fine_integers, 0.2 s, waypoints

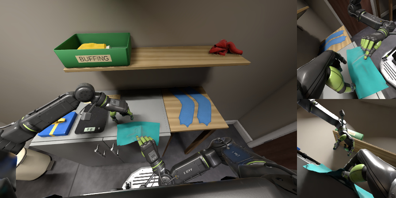R 304 34 835, 82 46 -34, 30 16 94, 0, tips 15 39 125, 16 53 126, 6 45 63, -10 43 56, -22 42 51. L 377 101 921, -6 -6 -100, -7 100 -6, 44, tips 15 -7 124, 15 -87 125, 7 -44 74, -10 -40 66, -22 -39 60. Base. Camera 100 -5 1379, 67 -5 -74, -8 -100 0
30429,3383,83530,11088,18795,13296,0,1493,3890,12499,1632,5270,12596,649,4477,6270,-1046,4300,5564,-2202,4166,5079,37713,10121,92108,1063,-30769,882,4379,1465,-658,12422,1458,-8699,12546,652,-4376,7427,-984,-4025,6570,-2155,-3940,5982,0,0,0

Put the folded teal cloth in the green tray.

30620,3356,84450,11211,18890,13258,0,1620,5372,11997,1870,3782,12031,650,4446,6330,-1058,4263,5579,-2150,4174,5098,38231,9636,91930,880,-30317,807,4403,1456,-636,12419,1461,-8719,12546,650,-4303,7367,-989,-4024,6527,-2137,-3942,5988,-1,6,0
